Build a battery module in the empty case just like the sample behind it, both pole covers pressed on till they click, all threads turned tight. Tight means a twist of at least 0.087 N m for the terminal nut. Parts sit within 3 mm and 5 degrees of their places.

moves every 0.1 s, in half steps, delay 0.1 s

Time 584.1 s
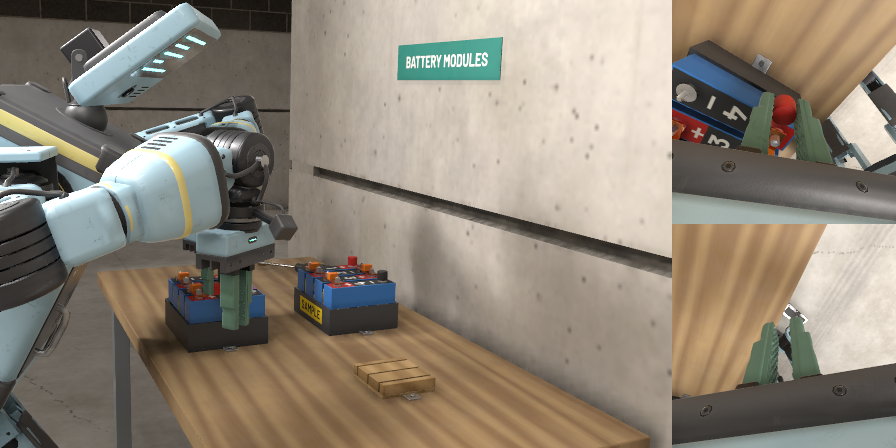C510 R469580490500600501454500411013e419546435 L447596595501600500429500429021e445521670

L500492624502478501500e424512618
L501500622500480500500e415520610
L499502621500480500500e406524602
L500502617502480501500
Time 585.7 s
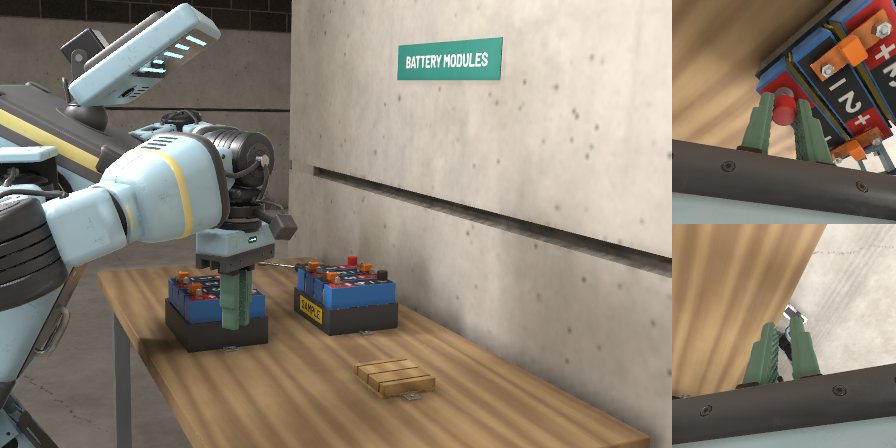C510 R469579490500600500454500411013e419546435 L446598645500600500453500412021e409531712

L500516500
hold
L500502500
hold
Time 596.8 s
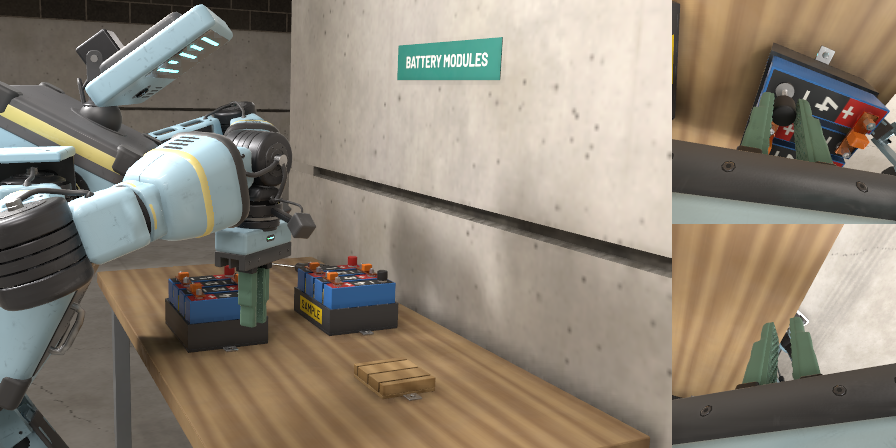C510 R475579493500600500454500411013e424546438 L461595612499600500416499446020e445525686

hold
L500506500499502497500
L501512498
L500514500
L500514500
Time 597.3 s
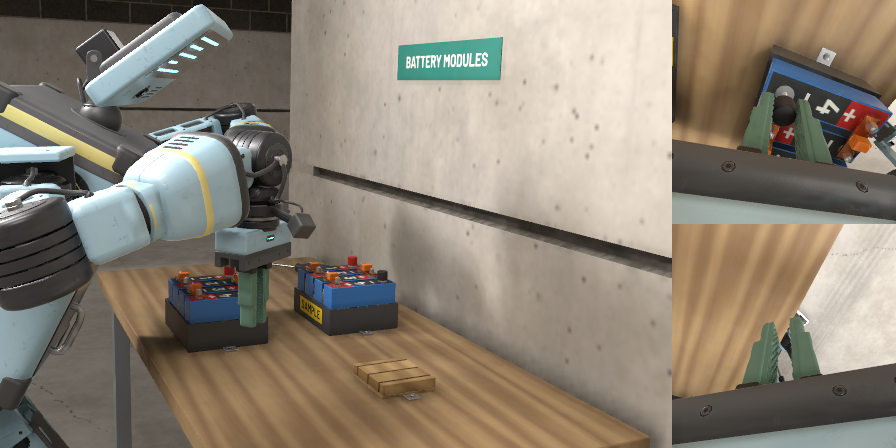C510 R475579493500600500454500411013e424546438 L461597612501600499415500447020e445525686

L500516500
L500516500
L500514500
hold
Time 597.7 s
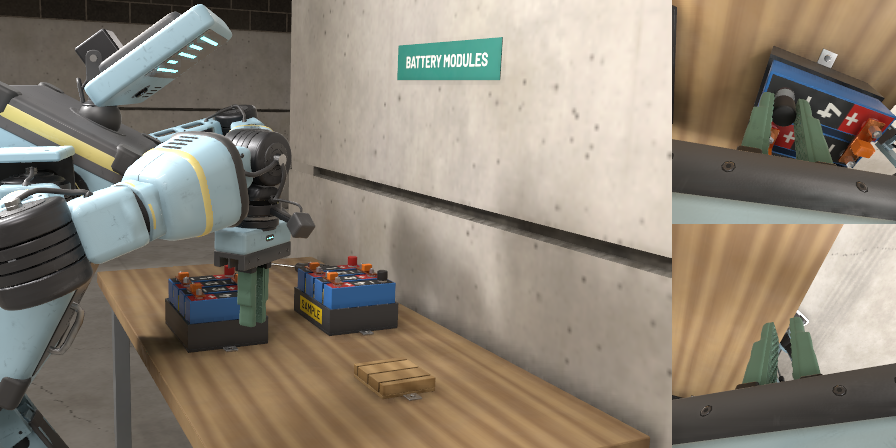C510 R474579493500600500454500411013e424545438 L461598612501600499415501447020e445527686

hold
L500506500
L500496500
L500488500
L500482500e495484501
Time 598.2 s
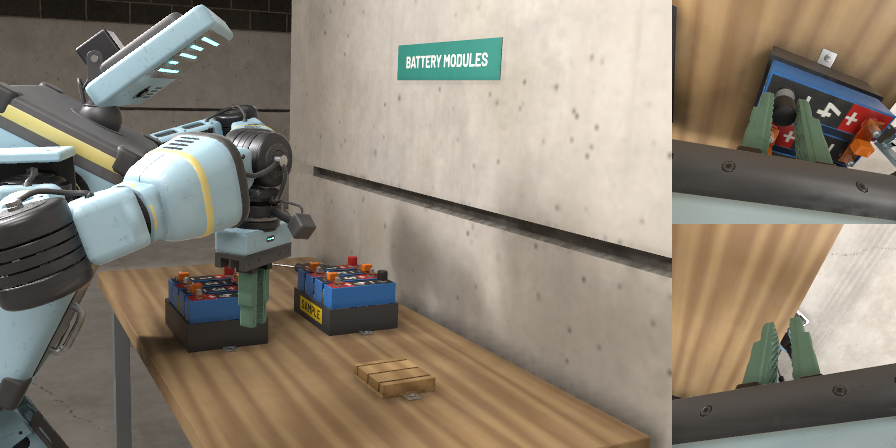C510 R475580493500600500454500411013e424546438 L461597612501600500415500447020e445527686

L500486500
hold
L500500500
hold
hold
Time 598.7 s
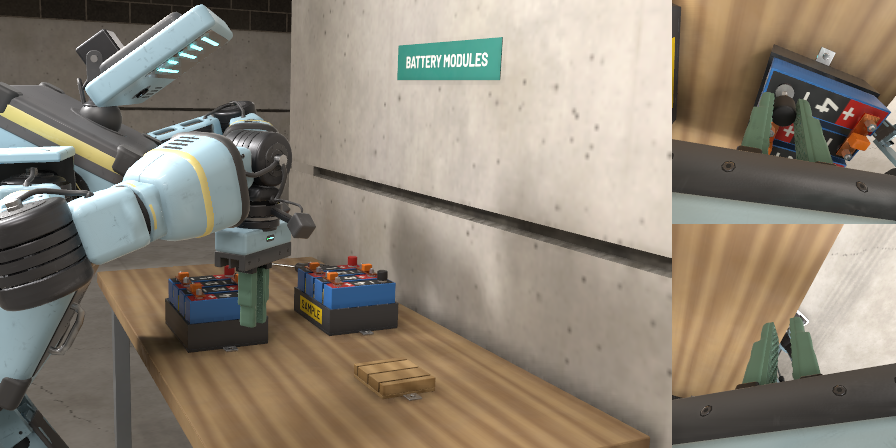C510 R475579493500600500454500411013e424546438 L461595612501600500415500447020e445524686

L500506500
L500510500
L500510500
L501508498
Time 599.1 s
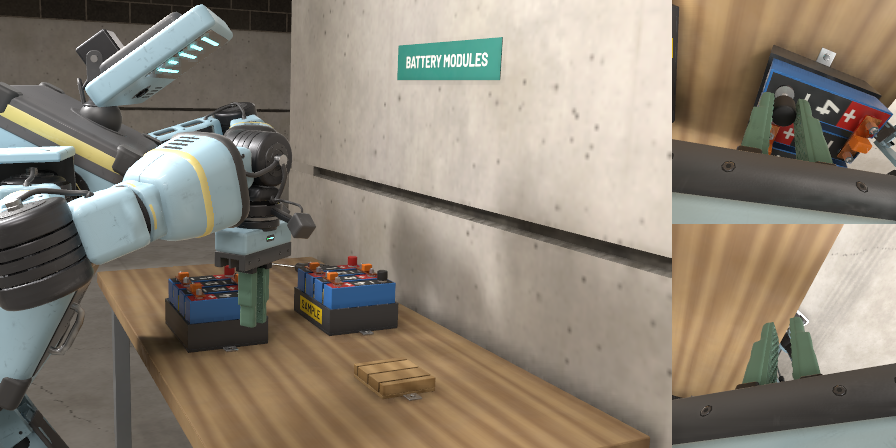C510 R475579493500600500454500411013e424546438 L461597612501600500415500447020e445525686

L500506500
L501502503
L499500502
L497500501
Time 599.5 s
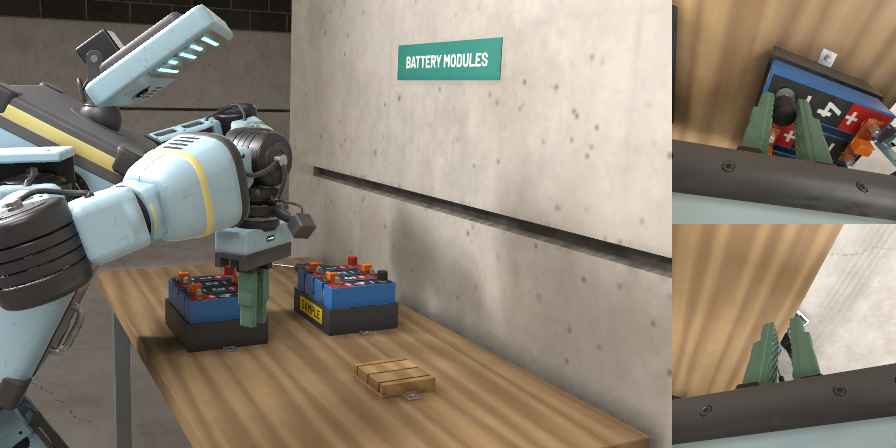C510 R475579493500600500454500411013e424546438 L461598612501600500415500447020e445526686

L499502497
hold
L502500501
L501500503
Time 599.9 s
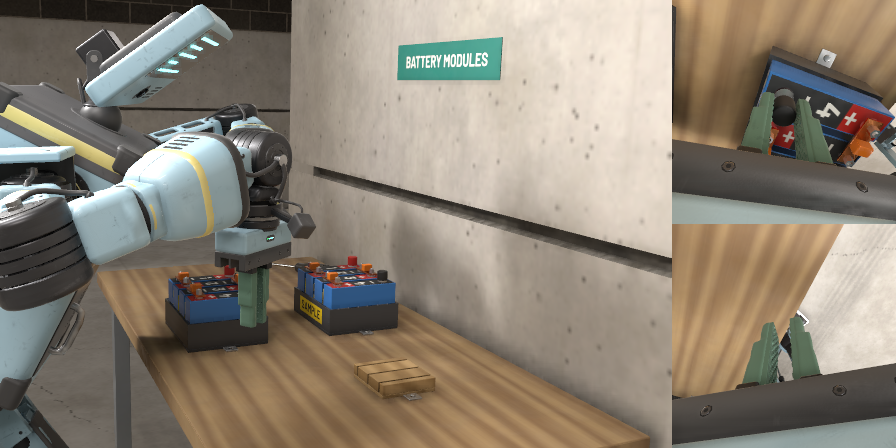C510 R475579493500600500454500411013e424546438 L461598612501600500415500447020e445526686

L499500502
L497502501
L498502499
L501504498
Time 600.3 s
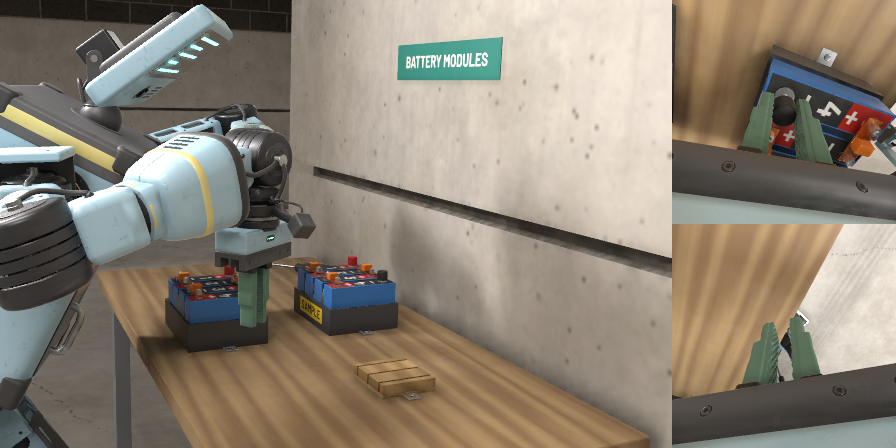C510 R475579493500600500454500411013e424546438 L461598612501600500415500447020e445526686

L503510499
L502514501
L502516501
hold
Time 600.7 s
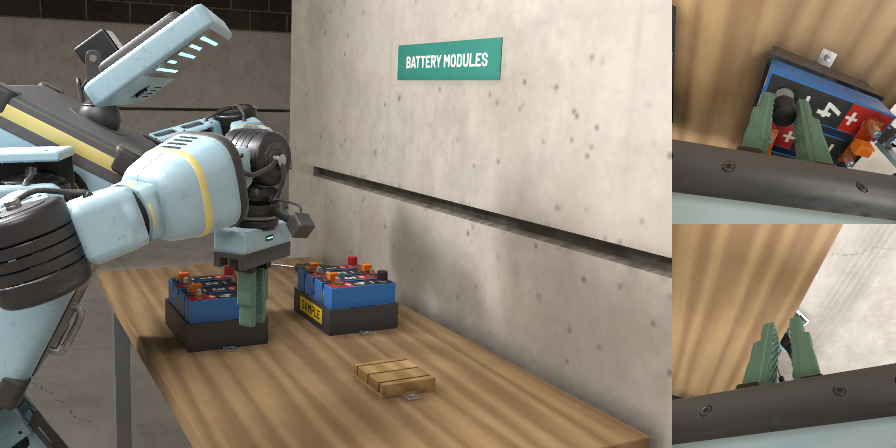C510 R474579493500600500454500411013e424545438 L461598612501600499415500447020e445526686

hold
L502508501
L502498501
L500488500
L500482500
L498488499
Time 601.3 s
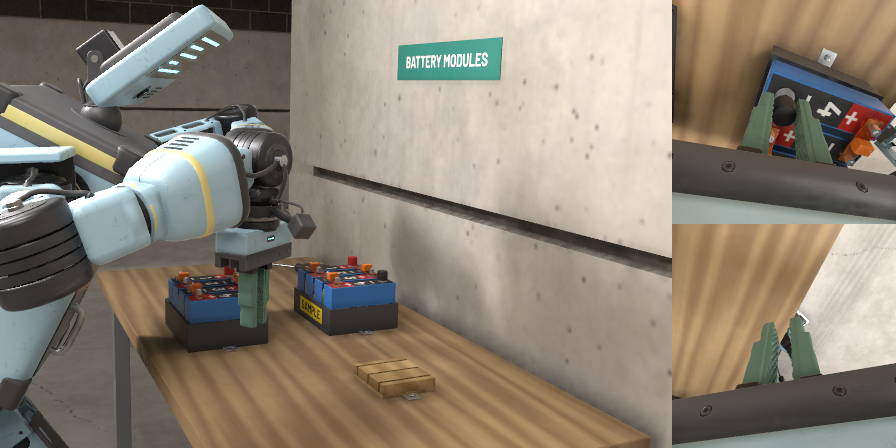C510 R475580493500600500454500411013e424546438 L461597612501600500415500447020e445526686

hold
hold
hold
L500504500499500502500
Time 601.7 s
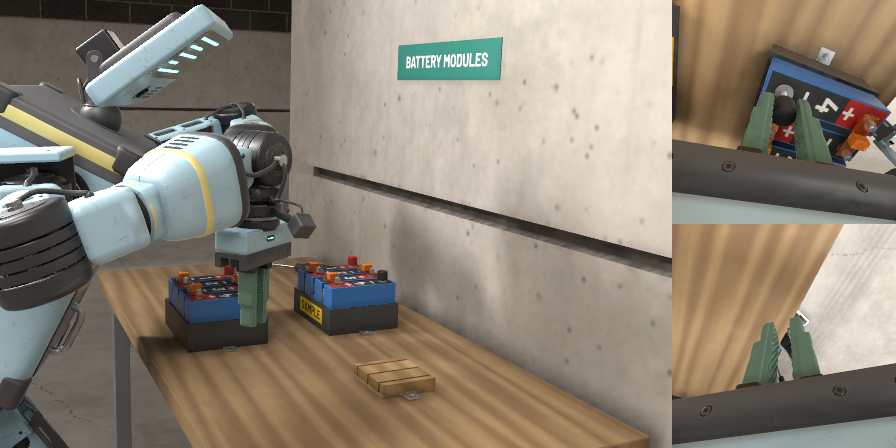C510 R475579493500600500454500411013e424546438 L461596612501600500415500447020e445525686

L502508501
L503510499
L502508497
L500504500
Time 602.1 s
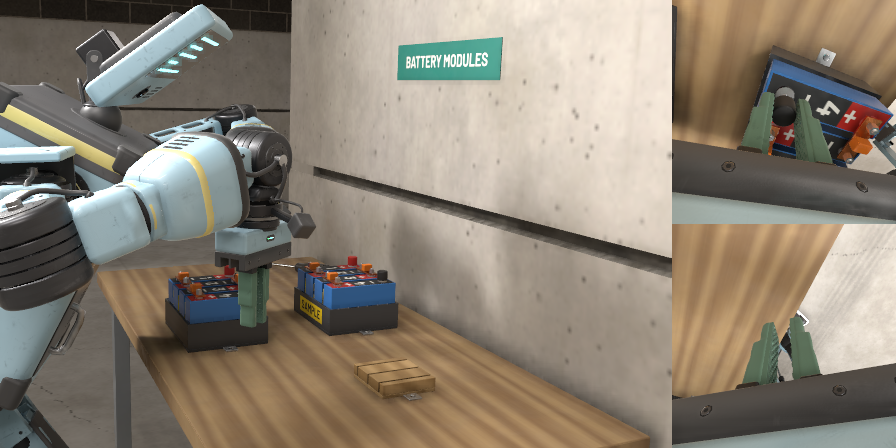C510 R475579493500600500454500411013e424546438 L461597612500600499415499447020e445526686

L500502504
L498502503
L496502500
L499500497e500492496
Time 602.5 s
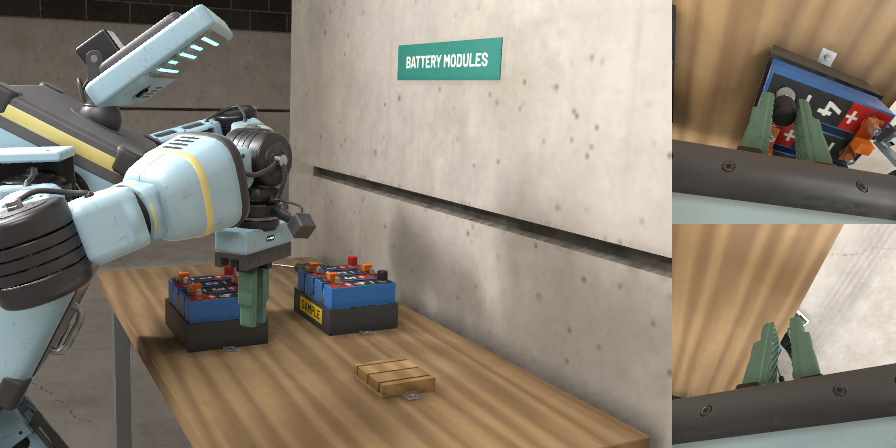C510 R475579493500600500454500411013e424546438 L461598612500600499415499447020e445527687

L502500497
L503500499
L501502503
L498502503
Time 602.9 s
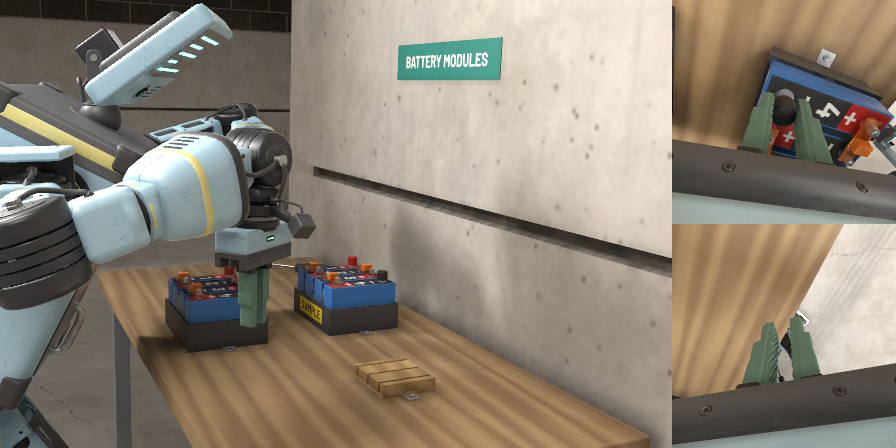C510 R475580493500600500454500411013e424545438 L461598612500600499415499447020e445526686

L496502500
L498502499
L503504499
L503508499
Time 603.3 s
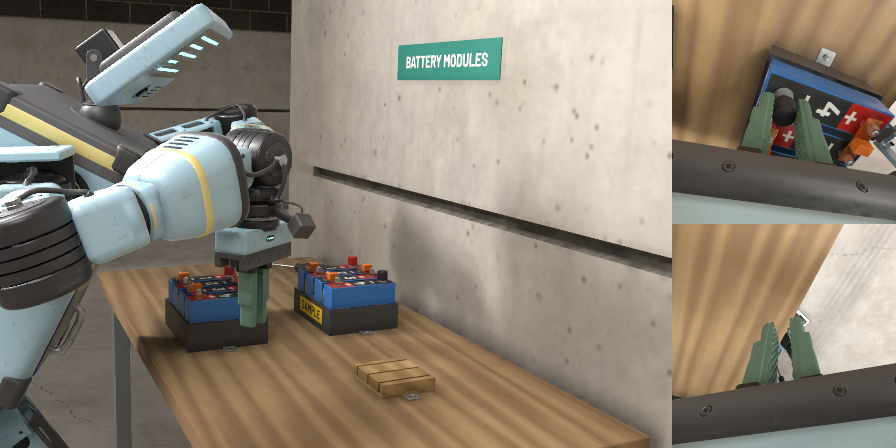C510 R475579493500600500454500411013e424545438 L461598612500600499415499447020e445526686

L503514499
L502516501
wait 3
L502506501
L502498501
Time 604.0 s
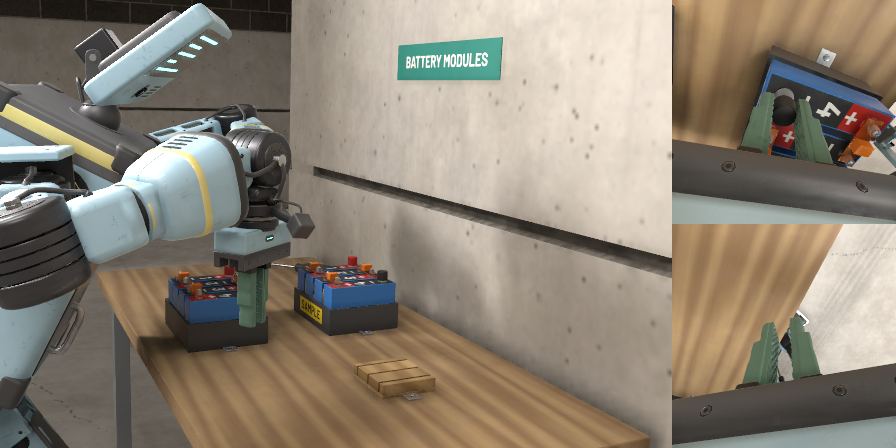C510 R474579493500600500454500411013e424545438 L461598612500600499415499447020e445526686

L500488500
L500482500
L500486500
hold
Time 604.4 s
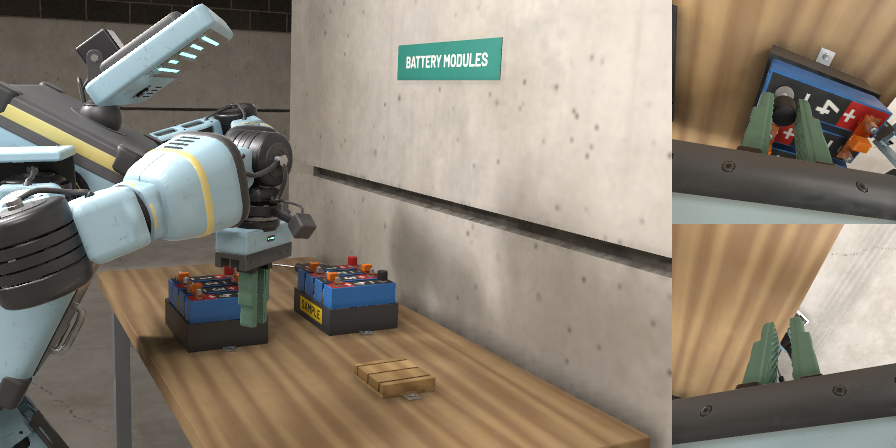C510 R475579493500600500454500411013e424545438 L461596612500600499415499447020e445525687

hold
hold
L498506499
L498510499
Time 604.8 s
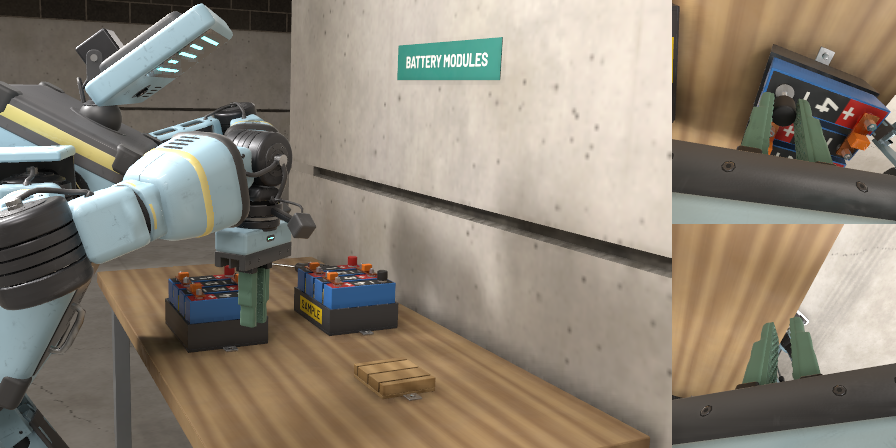C510 R475579493500600500454500411013e424545438 L461595612500600499415499447020e445525687

L501510498
L502508497
L502506501
L500502504
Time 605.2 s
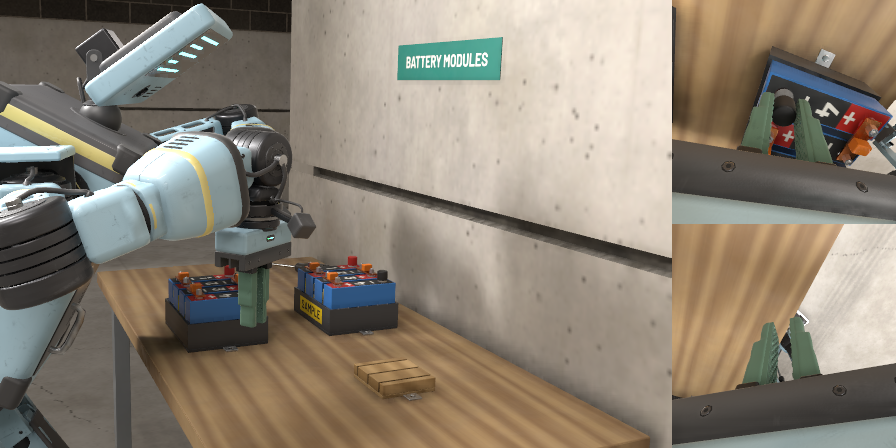C510 R475579493500600500454500411013e424545438 L461597611500600499415499447020e445526686

L498502503
L496502500
L499502497
L502500497
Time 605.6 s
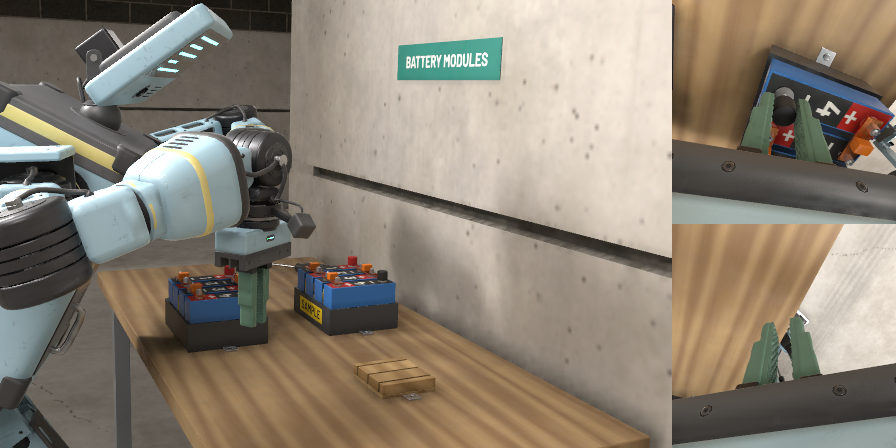C510 R475579493500600500454500411013e424545438 L461598612500600499415499447020e445527687

L503500499
L502500504
L498502503
L496502500
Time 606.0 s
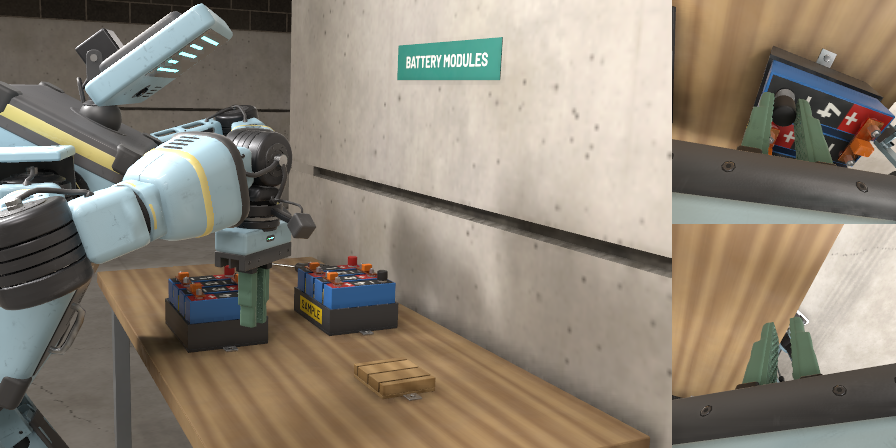C510 R475579493500600500454500411013e424545438 L461598612500600499415499447020e445527686

L498502499
L503504499
L503508499
L503514499
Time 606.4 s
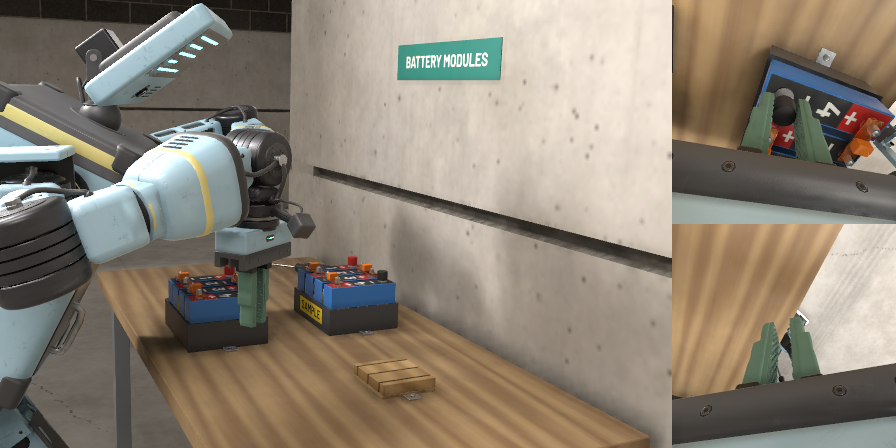C510 R474579493500600500454500411013e424545438 L461598612500600499415499447020e445527686

L502516501
Le503500495
hold
hold
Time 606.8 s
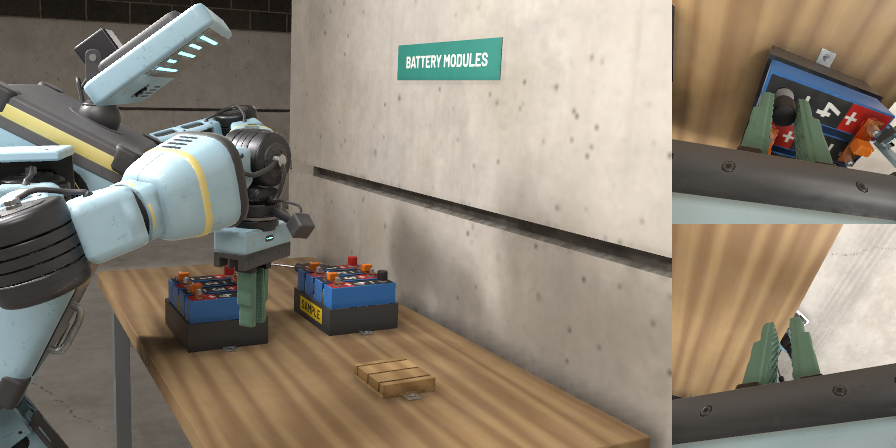C510 R474579493500600500454500411013e424545438 L461598612500600499415500447020e445527686

L502508501
L500498500
L500490500
L500482500
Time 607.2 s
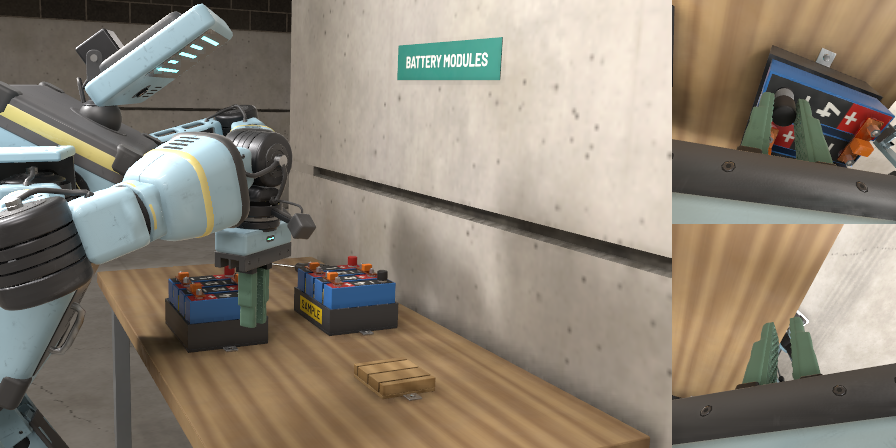C510 R475580493500600500454500411013e424545438 L461598612500600499415499447020e445527686

L500486500
hold
hold
hold
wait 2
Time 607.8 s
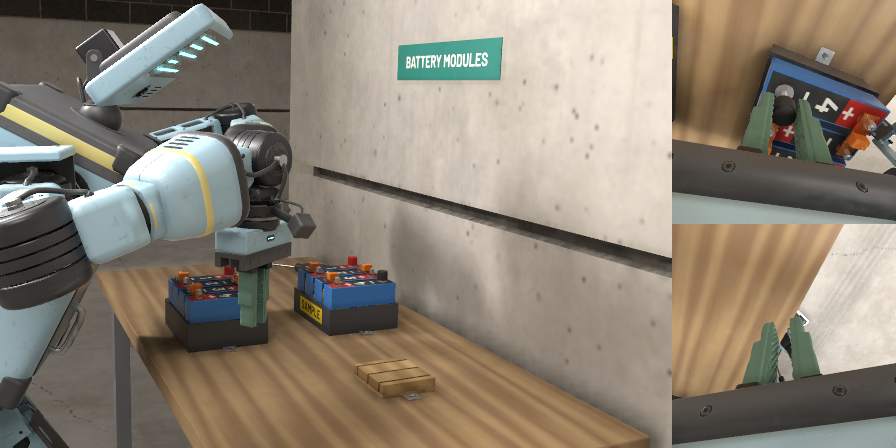C510 R475579493500600500454500411013e424545438 L461595612500600499415499447020e445525687

L501500498
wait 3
L500502500
L498506499
L498508499
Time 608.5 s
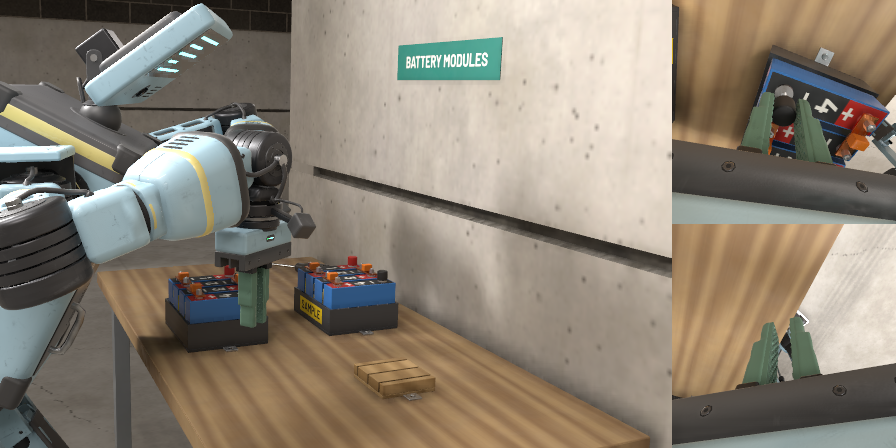C510 R475579493500600500454500411013e424545438 L461596612500600499415499447020e445525686

L500506500503500499500
L500504500
L500504500500500500500
hold
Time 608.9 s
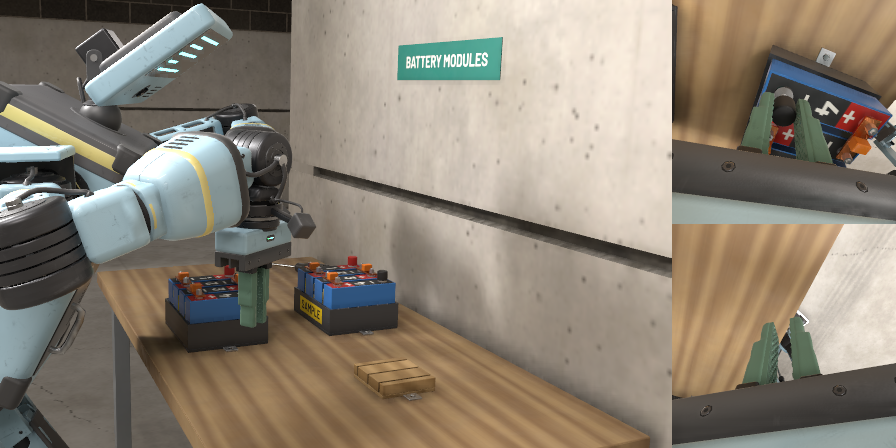C510 R475579493500600500454500411013e424545438 L461597612500600500415500447020e446526686

L499504502
L500504500
L500504500
L500504500
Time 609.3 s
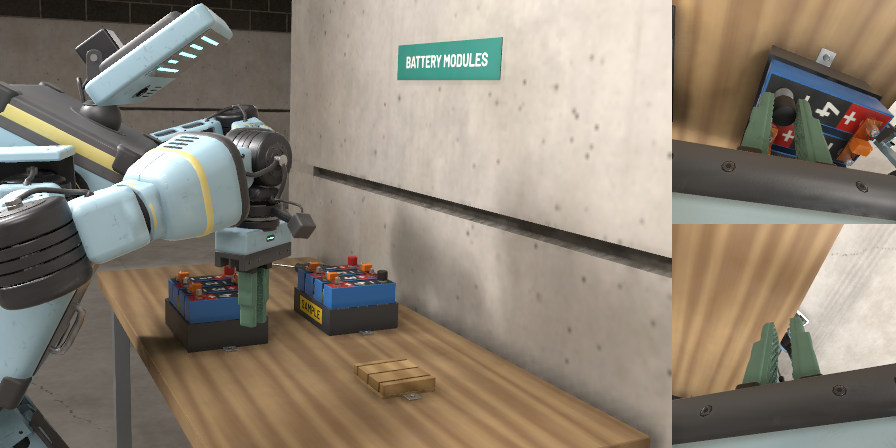C510 R475579493500600500454500411013e424545438 L461598612500600500415500447020e446526686

hold
L500502500
L500504500e499494497
hold
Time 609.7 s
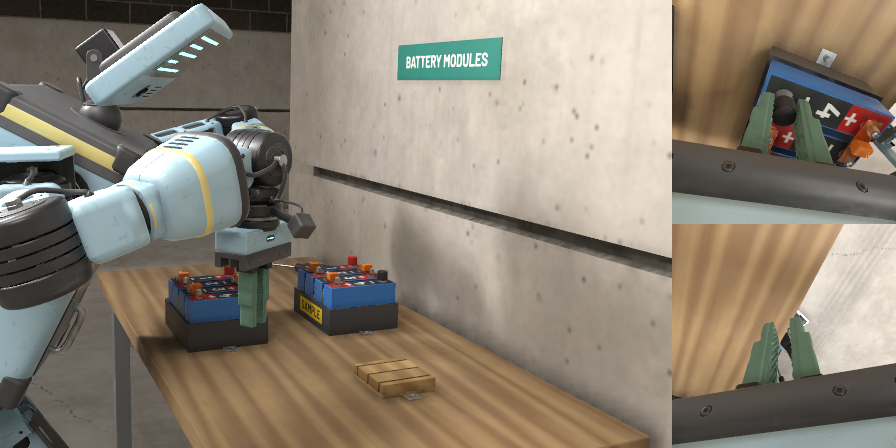C510 R475579493500600500454500411013e424545438 L461598612500600500415500447020e446527686

L500502500
L500502500
L500506500
L500506500
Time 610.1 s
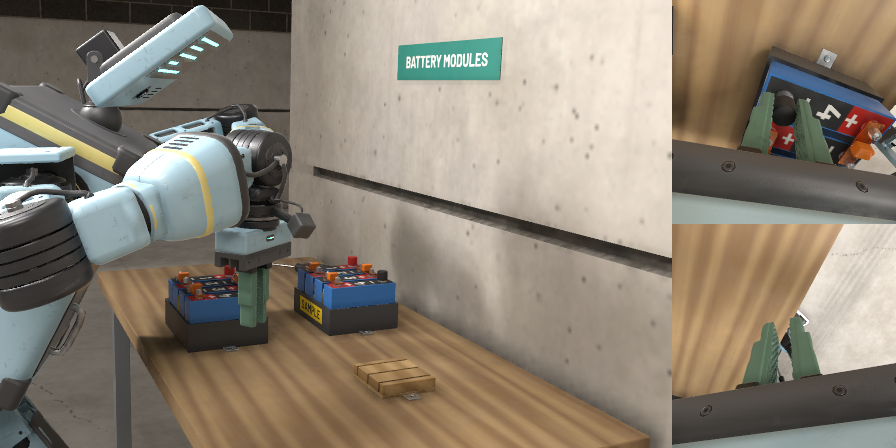C510 R475579493500600500454500411013e424546438 L461599612500600500415500447020e446526686

L500504500
L500504500
hold
hold
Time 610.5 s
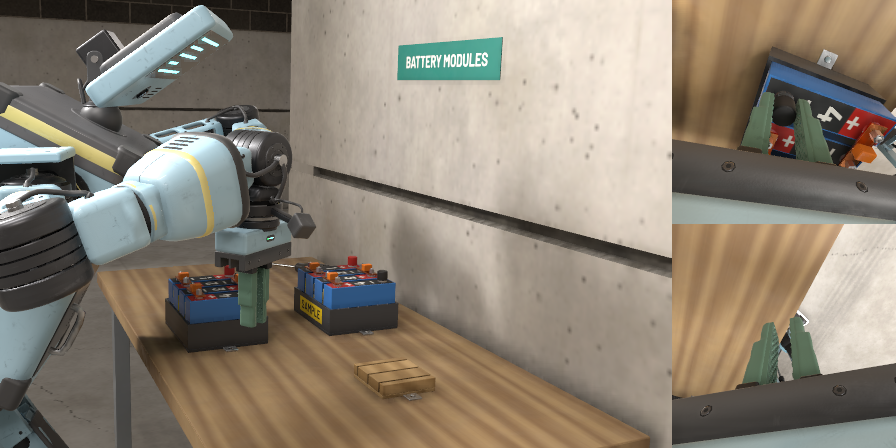C510 R475579493500600500454500411013e424546438 L461600612500600500415500447020e446527685

hold
L500504500
L500508500
L500512500
L500512500
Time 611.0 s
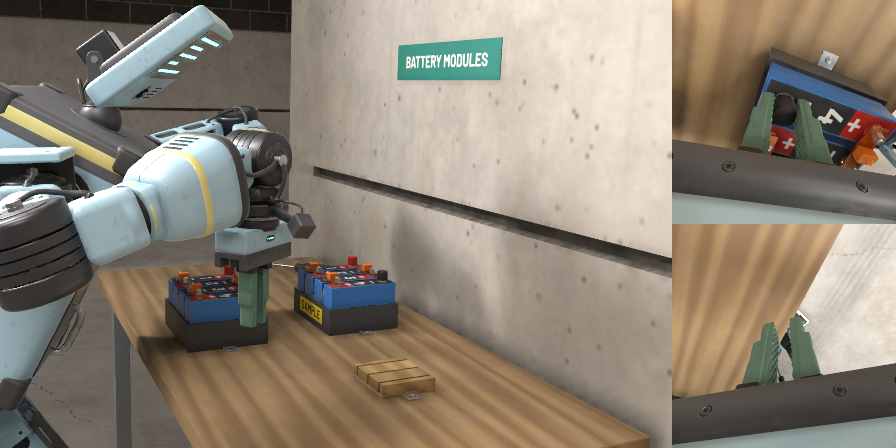C510 R475579493500600500454500411013e424546438 L461601612500600500415500447020e446527685

L500514500
L500516500
L500518500
L500520500
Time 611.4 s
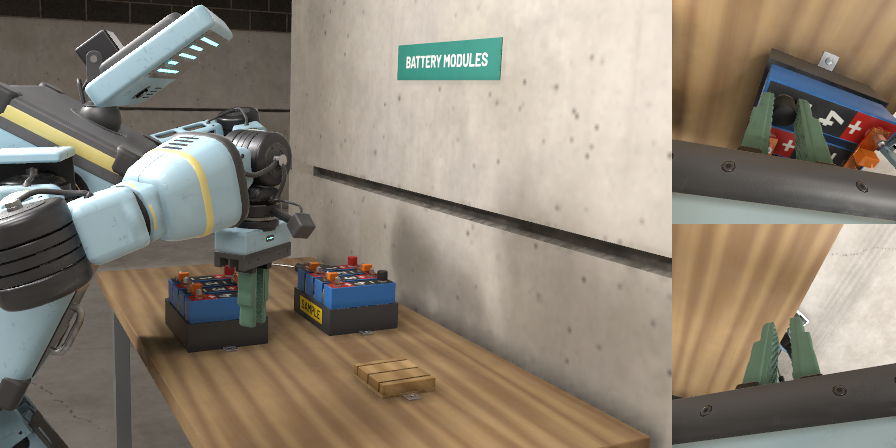C510 R474579493500600500454500411013e424546438 L461601611500600500415500447020e446528685

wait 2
L499508502
L499498502
L499496502
L499496502500500500511
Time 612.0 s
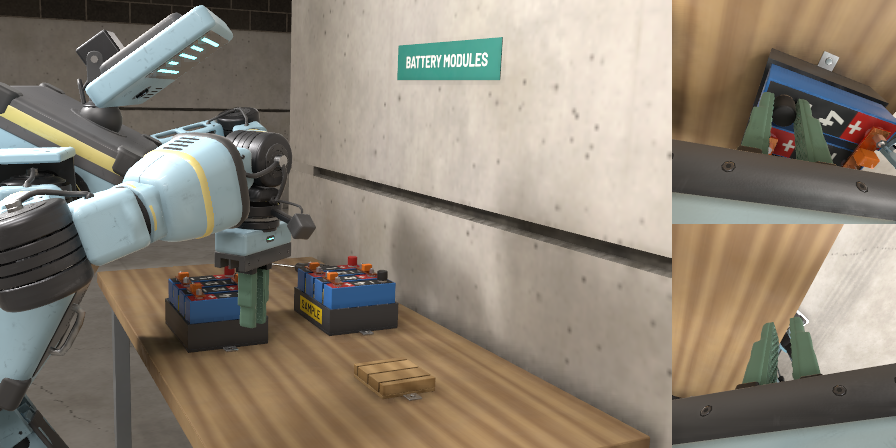C510 R475580493500600500454500411013e424546438 L461601611500600500415500447020e446528685

hold
hold
hold
R500500500500500500540 L501498498
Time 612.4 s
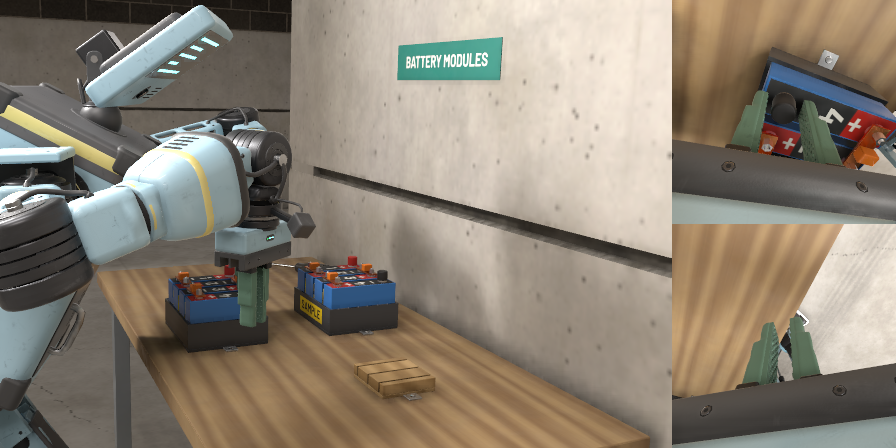C510 R475579493500600500454500411013e424546438 L461601612500600500415500447031e446528686

R500500500500500500540 L501480498
R500500500500500500540 L500458500500498500500
R500500500500500500540 L498432503500490500500e484462504
R500500500500500500540 L497412505500480500500e475448506
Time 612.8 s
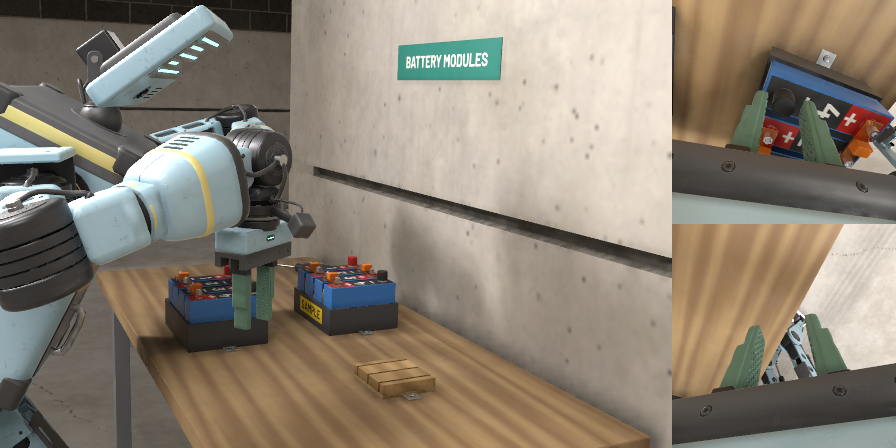C510 R475579493500600500454500411047e424546438 L461596612500600500416500446031e445526686

R500500500500500500540 L495402509500454500500e468442511
R500502500500500500534 L491404515500426500540e462444512
R500500500 L490426520500408500540e461450514
L489454522500398500540e464460513
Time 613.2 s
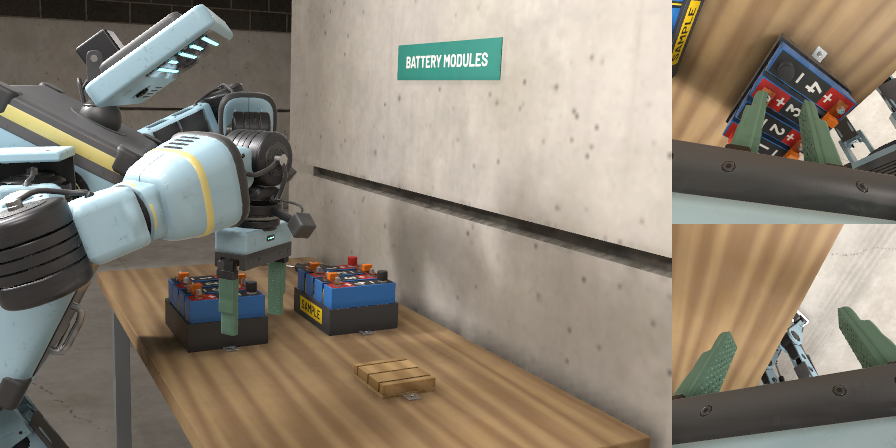C510 R475579493500600500454500411105e424545438 L460576614501600500439500421032e438514688

L489478522500394500540e467468513
L488494523500394500540e469474512
L490502524500394500534e480496518
L491502523500394500500e490514520
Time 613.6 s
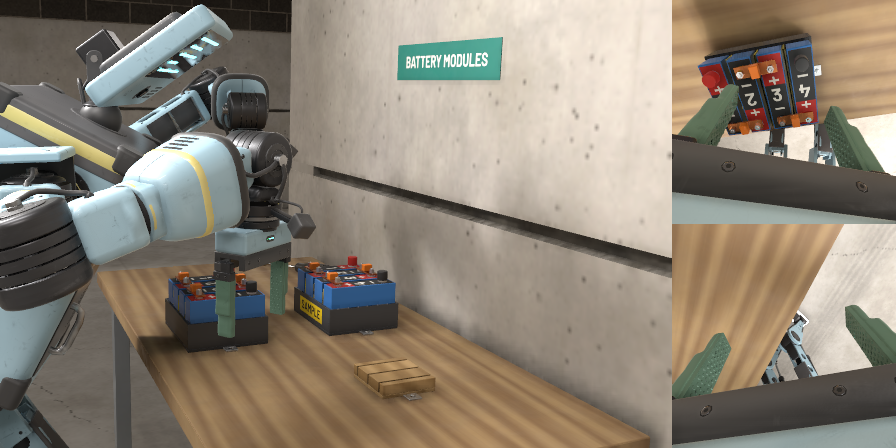C510 R475579493500600500454500411110e424545438 L458570619500600500512500401090e431506691

L491502523500394500500e491518523
L491498523500394500500e488516523
L488500523500394500500e491520523
L488502523500394500500e489518522
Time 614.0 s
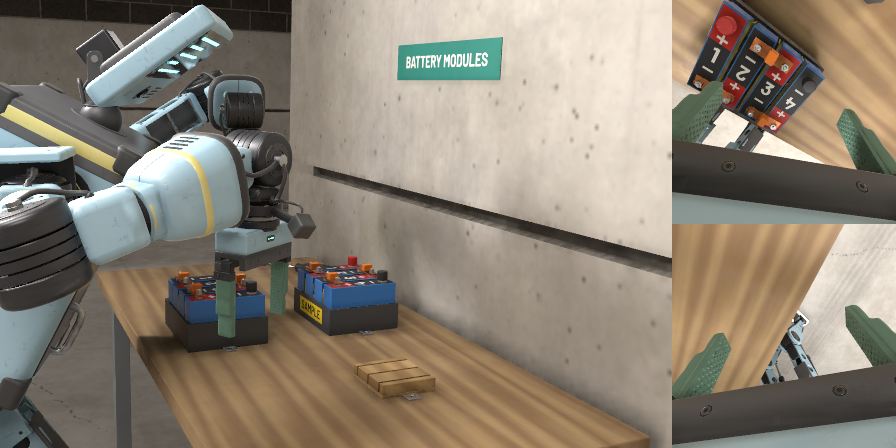C510 R475579493500600500454500411110e424546438 L456570624500600500580499440110e428509696

L490500524501394498500e489520522
L491500523500394500500
L491500523500394500500e486514520
L491500523500394500500e484512518
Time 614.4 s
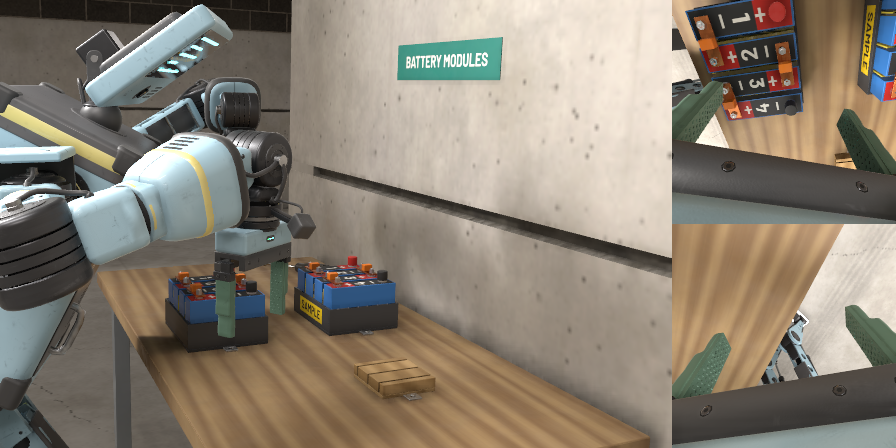C510 R475580493500600500454500411110e424546438 L453570629500600500599500516110e425513701

L489502522500394500500e486516520
L488500523501394498500e482510517
L490500524503392499500e482510517
L491500523500394500500e481510516
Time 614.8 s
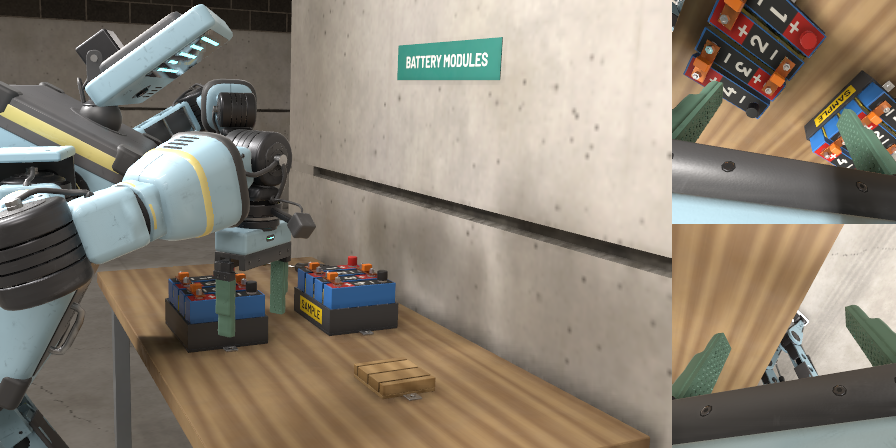C510 R475579493500600500454500411110e424545438 L451570634501600500558500582110e421516705

L489500522500394500500
L488500523500394500500e480512518
L488500523500394500500e480514518
L491500523500394500500e479508515
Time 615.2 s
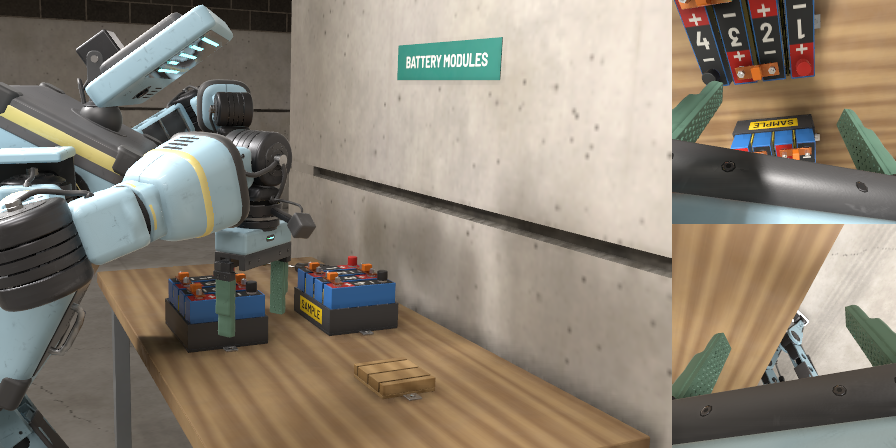C510 R475579493500600500454500411110e424546438 L448570639500600500481500598110e417518709

L492500521501400498500e481512516
L491502518501410498500e486514512
L492502514500434500500e485506510
L498498508500460500500
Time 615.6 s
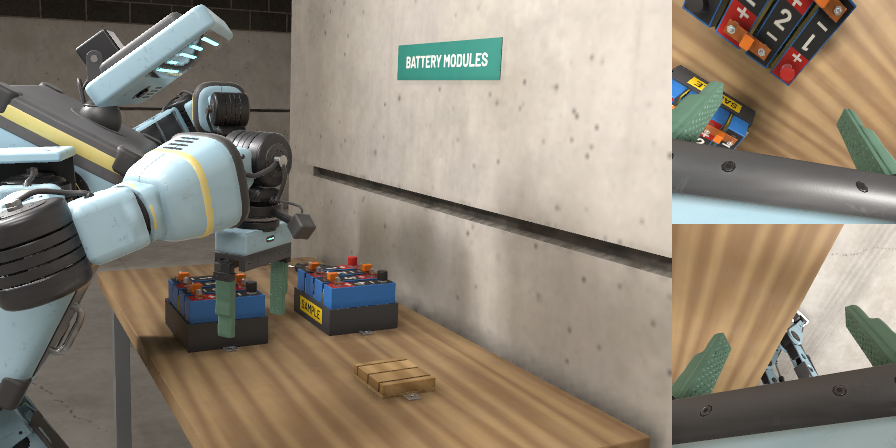C510 R475580493500600500454500411110e424546438 L446570643501600500419500559110e412521713

L498500503500480500500
hold
L500500500
hold
